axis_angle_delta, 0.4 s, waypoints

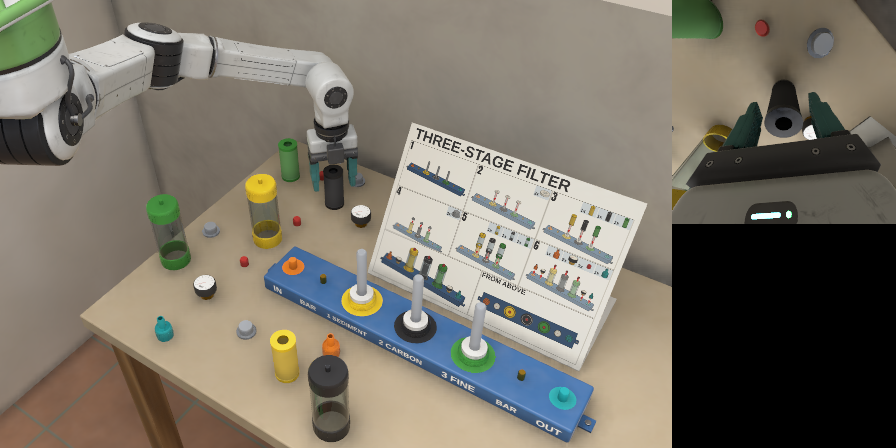R 872 -131 64, 0 0 -100, 61 -79 0, 66. Base. Camera -144 -689 1002, 65 35 -68, 45 -89 -3

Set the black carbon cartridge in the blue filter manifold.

position: 0.0 0.0 0.0; gripper: 3.8
base: 0.0 0.0 0.0
